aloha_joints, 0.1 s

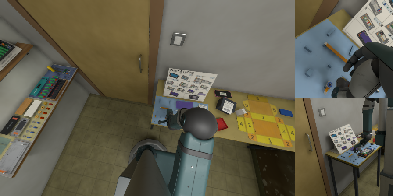R joints -88 60 118 -35 0, 62 478 39, 1 0 -100, 4 100 0, 9, tips 18 30 107, 18 64 108, 7 43 74. Torso joints 802. Base. Head 100 66. Camera -76 232 908, -7 40 -91, 98 18 0
[-1.529, 1.047, 2.054, -0.606, -0.003, 0.09, 0.018, 0.030, 0.107, 0.018, 0.064, 0.108, 0.007, 0.043, 0.074, 0.802, 0.000, 0.000, 0.000, 1.753, 1.151]

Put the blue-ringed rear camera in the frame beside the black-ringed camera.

[-1.534, 1.048, 2.054, -0.606, 0.000, 0.09, 0.018, 0.030, 0.107, 0.017, 0.064, 0.108, 0.007, 0.044, 0.073, 0.802, 0.002, 0.000, -0.001, 1.749, 1.150]
